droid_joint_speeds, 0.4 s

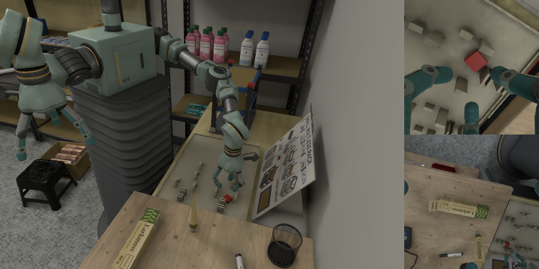R joints 138 82 -105 119 -134 155 64, 308 -440 417, 0 0 -100, 0 100 0, 142, tips 0 -82 147, 71 41 147, -71 41 147. L joints 78 -3 -97 48 -121 91 10, 586 -33 91, -1 -1 -100, 97 -26 0, 48, tips 0 32 147, 28 -16 147, -27 -16 146. Torso joints 499. Base. Camera 871 -665 781, -45 69 -57, 83 56 3

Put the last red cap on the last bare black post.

[0.00, 0.00, 0.00, 0.00, 0.00, 0.00, 0.00, 0.00, 0.000, 0.000, 0.000, 0.000, 0.000, 0.000, 0.000, 0.000, 0.000, -0.03, -0.05, 0.00, -0.09, 0.00, -0.02, -0.02, 0.67, 0.000, 0.000, 0.000, 0.000, 0.000, 0.000, 0.000, 0.000, 0.000, 0.000, 0.000, 0.000, 0.000]
